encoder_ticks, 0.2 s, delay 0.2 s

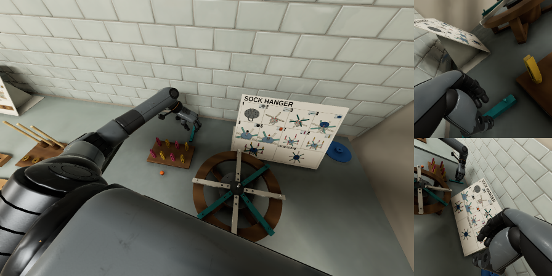R joints 62 129 -60 117 146 -61 -53, 422 -418 1157, 1 0 -100, 62 78 0, 23, tips 17 27 124, 25 66 125, 6 67 125, -13 40 67. L joints 23 51 -24 87 91 -73 -67, 550 275 844, 2 -4 -100, -16 99 -5, 25, tips 17 -26 124, 25 -68 125, 6 -68 125, -13 -40 66. Torso joints 701. Base. Camera 119 25 1445, 55 20 -81, 35 -94 0
2750,3515,1370,3375,3713,1349,1444,23,17,27,124,25,66,125,6,67,125,-13,40,67,2307,2624,1779,3038,3081,1221,1285,25,17,-26,124,25,-68,125,6,-68,125,-13,-40,66,701,0,0,2048

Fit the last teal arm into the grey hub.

2750,3514,1370,3375,3713,1349,1444,23,17,27,124,25,66,125,6,67,125,-13,40,67,2286,2609,1769,3036,3058,1256,1289,25,17,-26,124,25,-68,125,6,-67,125,-13,-40,66,701,0,0,2048
